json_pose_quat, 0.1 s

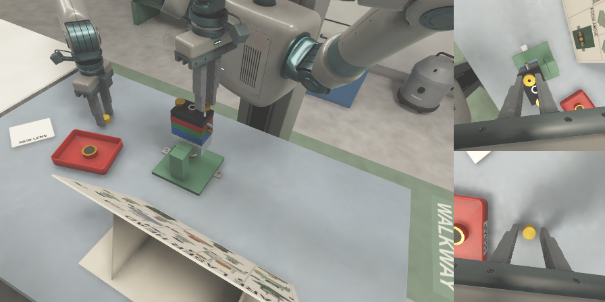R 501 -216 868, 0 0 -100, -85 -53 0, 44. L 410 128 1085, -1 0 -100, 100 2 -1, 24. Camera 791 497 1495, -54 -41 -73, -68 73 9
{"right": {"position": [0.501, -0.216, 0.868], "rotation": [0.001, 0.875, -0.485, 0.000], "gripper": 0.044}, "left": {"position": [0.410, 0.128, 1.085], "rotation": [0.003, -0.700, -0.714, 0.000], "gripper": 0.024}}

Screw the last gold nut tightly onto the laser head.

{"right": {"position": [0.501, -0.216, 0.867], "rotation": [0.001, 0.875, -0.484, 0.000]}, "left": {"position": [0.410, 0.129, 1.077], "rotation": [0.003, -0.694, -0.720, 0.000], "gripper": 0.000}}
